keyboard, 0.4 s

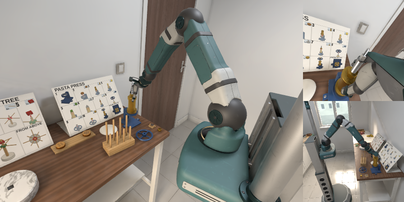R -87 461 949, -31 95 -5, -17 0 99, 70, tips 15 4 124, 24 89 125, 7 90 125. Base. Camera 1528, 4 45 89, 100 -8 0

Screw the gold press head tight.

> a1 x16 thumb 0 9 0 index 0 -9 0 middle 0 -8 0
